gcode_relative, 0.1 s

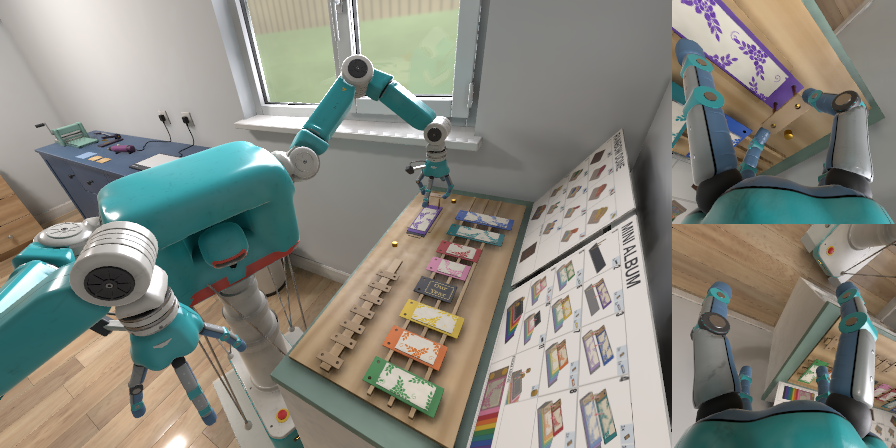R 456 -163 208, -1 -1 -100, 0 100 -1, 126, tips 0 -73 123, 72 0 123, 0 72 123, -72 0 123. L 229 658 68, -1 1 -100, -94 -34 0, 55, tips 0 35 123, 91 0 113, 0 -34 123, -92 0 112. Base. Camera 814 -109 611, -70 44 -56, 60 79 -13

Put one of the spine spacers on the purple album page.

T2 G91 G1 X-0.1 Y0.2 Z-1.2 A0.0 B0.0 C0.0 S40.0
